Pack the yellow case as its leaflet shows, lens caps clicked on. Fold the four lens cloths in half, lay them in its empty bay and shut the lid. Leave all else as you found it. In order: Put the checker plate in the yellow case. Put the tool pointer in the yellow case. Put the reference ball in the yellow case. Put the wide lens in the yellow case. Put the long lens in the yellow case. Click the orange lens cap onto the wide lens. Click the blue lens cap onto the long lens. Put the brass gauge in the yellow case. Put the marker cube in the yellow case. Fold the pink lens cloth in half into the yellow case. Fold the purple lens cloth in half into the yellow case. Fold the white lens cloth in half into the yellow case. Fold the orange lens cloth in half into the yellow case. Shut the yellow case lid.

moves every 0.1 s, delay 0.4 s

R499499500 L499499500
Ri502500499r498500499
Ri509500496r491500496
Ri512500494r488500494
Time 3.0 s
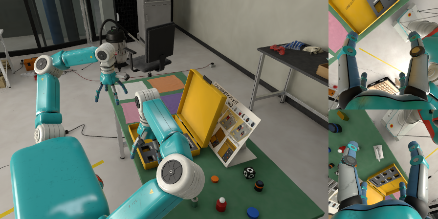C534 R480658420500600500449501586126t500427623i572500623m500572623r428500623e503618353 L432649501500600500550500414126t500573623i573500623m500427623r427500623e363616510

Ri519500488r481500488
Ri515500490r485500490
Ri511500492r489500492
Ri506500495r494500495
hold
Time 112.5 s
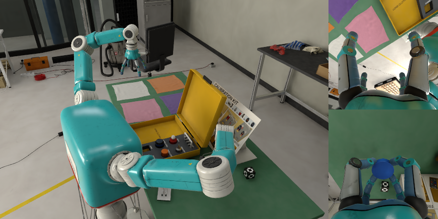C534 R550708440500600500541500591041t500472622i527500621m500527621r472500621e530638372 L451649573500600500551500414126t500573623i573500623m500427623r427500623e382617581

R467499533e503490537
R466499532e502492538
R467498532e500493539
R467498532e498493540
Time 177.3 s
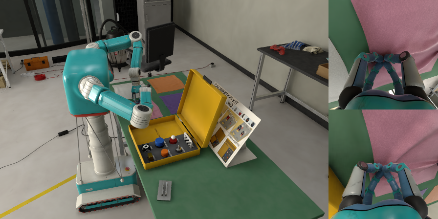C534 R462734580492597525546481587005t500489619i506500617m500507617r493500617e465674495 L448735624508597475588482457004t500509617i508500616m500492617r493500616e443646699

R500501498 Lt500499500i495500498m500505498r502500500
R500501498i489500494m500487493 L499500501t500488493i482500490m500519490r516500490
R500501498t500511494r513500492 L499500501t500499502i502500503m500498503r499500503
L499499501t500503502i502500501m500498501r497500502
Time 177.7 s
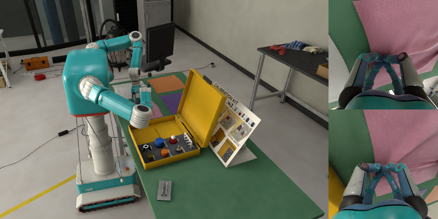C534 R462734580492597525546481587004t500489620i505500617m500507618r494500618e465674494 L447735624508597475588481457009t500511621i511500620m500488620r492500619e442646700

Ri489500493m500486492 Lt500497499i491500496m500508496r506500497
Lt500488493i482500489m500518489r517500489
R500499500 L500499500 B500500500
Ri488500493m500486491
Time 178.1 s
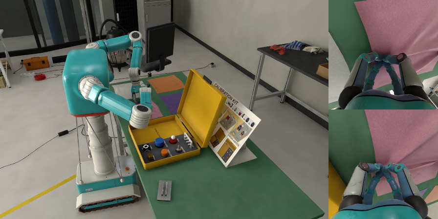C534 R462734579493597525546481587004t500490620i505500617m500507618r494500618e465674494 L447735625508597475588481457006t500509621i511500621m500490621r493500620e442646700

Rr514500491
Rt500512493
hold
L499499499t500490494i482500489m500517489r515500490
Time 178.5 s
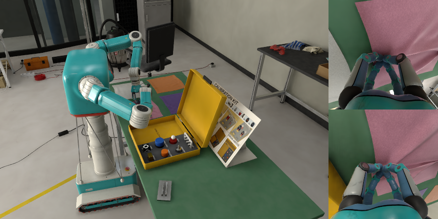C534 R462734579493597525546481587004t500490620i505500618m500507619r494500618e465673494 L447735625508597475588481457002t500507620i509500620m500492620r495500619e442646701

R499499500t500510494i488500492m500485491 L499498499
R499498500 L500497499i481500488r516500489
R499496500 L500496500m500518488
R499494500r514500491 L500494500
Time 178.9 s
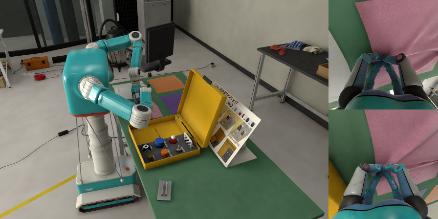C534 R462734579493597525546481587000t500494619i504500618m500507619r495500618e465673494 L447735625508597475588481457002t500507620i509500620m500492620r495500619e442646701

R499493500i487500491m500485490 L499492500
R499492500t500509495 L499492500
R500491500 L499491500
R500491500 L499491499t500489493
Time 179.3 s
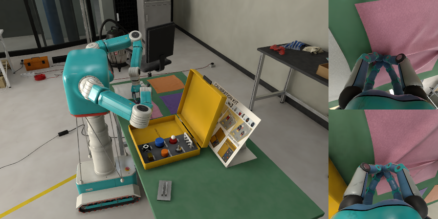C534 R462733579492597525546482587000t500493619i505500618m500507619r495500618e465673494 L447734625508597475588482457002t500507620i509500620m500492620r495500619e442646701

R499491500i486500491m500484490 L500491499
R499492500 L499492500
L499495500
hold
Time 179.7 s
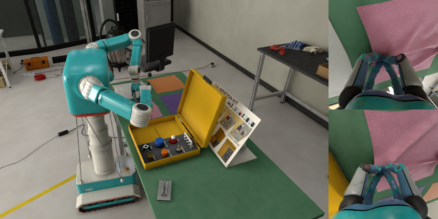C534 R462730579492597525546482587000t500493619i505500618m500507619r495500619e465671494 L447731625508597475588482457002t500507620i509500620m500492620r495500619e441644701

R499499499r515500490
hold
Rt500510494
R499498500 L499498500
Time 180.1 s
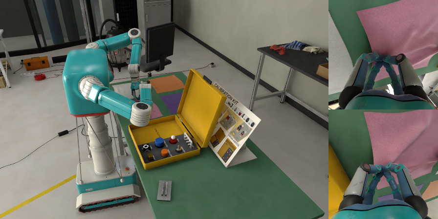C534 R462728579493597525546481587000t500493620i505500619m500507619r495500619e465670494 L447729625508597475588482457002t500507620i509500620m500492620r495500619e441642702

R499496500 L499496500
R500494500 L499494500
R500491500 L500491500
R500489500 L500488500501500500500
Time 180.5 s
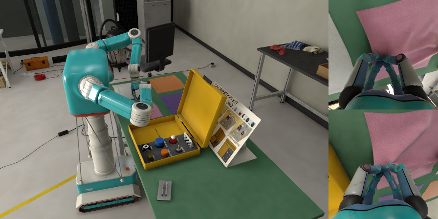C534 R462728579492597525546481587000t500493620i505500619m500507619r495500619e465670494 L447729625508597475588482457002t500507620i509500620m500492620r495500619e441642701

R499486500499500500500 L499485500
R499484500 L499484500501500501500
R499484501499500499500 L500483500e496485499
R499484500 L500483500501500500500e496485499
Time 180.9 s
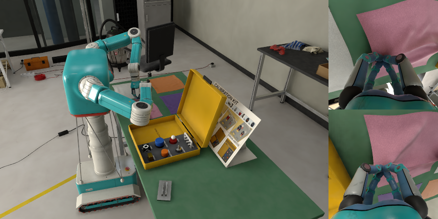C534 R462726579492597525546482587000t500493620i505500619m500507619r495500619e465669494 L447726625508597475588482457002t500507620i509500620m500492620r495500619e440641702

R500483501499500500500 L499483500501499500500
R500484501 L499483500501499501500
R500484502498500500500 L500483501501500501500
R499483501 L500483501502500500500
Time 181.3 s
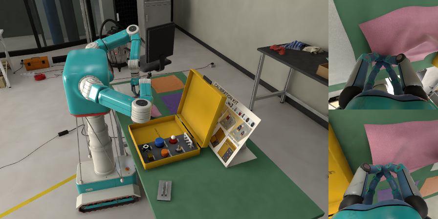C534 R462720579493597523546482587000t500493620i505500619m500507619r495500619e466665494 L447721625507597477588483456002t500507620i509500620m500492620r495500619e439635702

R499483502499500499500 L499483502502500500500m500518489
R500484502498500499500 L499482502502500501500
R500483502 L500483502
R500483503499500500500t500495503i507500504m500506503r493500504 L501483502501500501500
